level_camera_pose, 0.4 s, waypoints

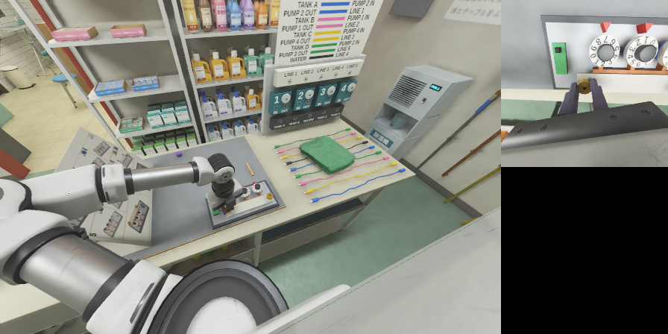R -84 560 309, 0 100 0, 81 0 58, 23. Base. Camera 629, 0 73 68, 100 0 0
R479640327500600500581500558023 B500500500

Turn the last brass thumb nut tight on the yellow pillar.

R479640327500600500597500476013
